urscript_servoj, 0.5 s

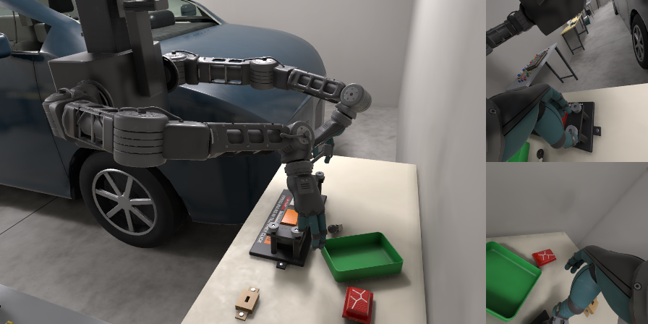R joints 95 26 -107 80 63 -92 117, 643 -200 986, 1 -1 -100, 48 -88 1, 73, tips 14 3 124, 23 91 125, 6 91 125, -10 41 63. L joints 86 18 -93 44 123 -102 -116, 592 144 999, 0 0 -100, 81 58 0, 41, tips 15 -19 124, 23 -74 126, 6 -75 125, -10 -40 65. Torso joints 374. Base. Camera 769 -866 1517, -36 82 -45, 93 37 -6
servoj([1.6519, 0.4566, -1.8743, 1.3916, 1.0967, -1.6067, 2.0484]) # right
rq_move(61) # right
set_thumb([0.014, 0.003, 0.124]) # right
set_index([0.023, 0.091, 0.125]) # right
set_middle([0.006, 0.091, 0.125]) # right
set_ring([-0.010, 0.041, 0.063]) # right
servoj([1.5051, 0.3132, -1.6166, 0.7706, 2.1459, -1.7815, -2.0216]) # left
rq_move(147) # left
set_thumb([0.015, -0.019, 0.124]) # left
set_index([0.023, -0.074, 0.126]) # left
set_middle([0.006, -0.075, 0.125]) # left
set_ring([-0.010, -0.040, 0.065]) # left
set_torso([0.374])
set_base([0.000, 0.000, 0.0000])

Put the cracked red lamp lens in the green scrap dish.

servoj([1.5716, 0.6100, -1.9129, 1.1931, 1.0695, -0.8429, 1.1053]) # right
rq_move(65) # right
set_index([0.024, 0.090, 0.125]) # right
set_middle([0.007, 0.091, 0.125]) # right
set_ring([-0.010, 0.040, 0.066]) # right
servoj([1.5565, 0.7882, -1.6392, 1.4054, 2.1701, -1.2156, -1.2063]) # left
set_ring([-0.010, -0.040, 0.066]) # left
set_base([0.000, 0.000, 0.0004])
